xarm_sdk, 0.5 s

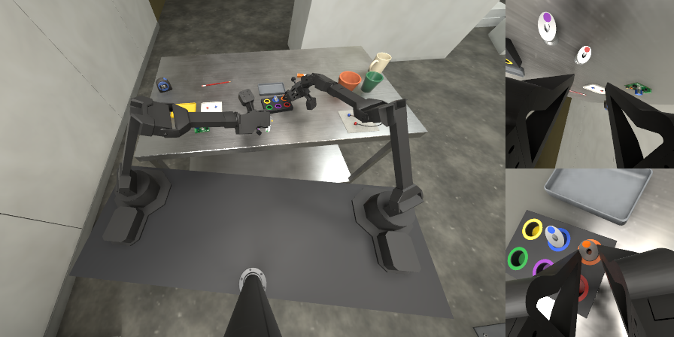R 629 -102 35, 38 48 -79, 79 -61 1, 21. L 388 90 77, 57 41 -71, -58 81 1, 40. Camera -142 6 638, 48 4 -88, 9 -100 0
right.set_servo_cartesian([629.0, -101.6, 34.7, 179.2, -37.9, 52.8])
right.set_gripper_position(266)
left.set_servo_cartesian([388.0, 89.7, 77.5, 179.4, 44.8, -144.8])
left.set_gripper_position(516)

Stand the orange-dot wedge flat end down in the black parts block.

right.set_servo_cartesian([628.5, -101.5, 34.7, 179.2, -37.7, 53.0])
right.set_gripper_position(459)
left.set_servo_cartesian([388.0, 89.9, 77.7, 179.4, 44.9, -145.0])
